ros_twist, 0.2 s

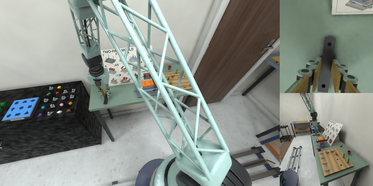R 662 349 26, 0 0 -100, -16 -99 0, 25. Camera 56 195 726, 63 -13 -76, -20 -98 0

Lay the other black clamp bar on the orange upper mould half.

twist: {linear: {x: -0.001, y: 0.000, z: 0.028}, angular: {x: 0.00, y: 0.00, z: 0.00}}
gripper: {position: 0.013}
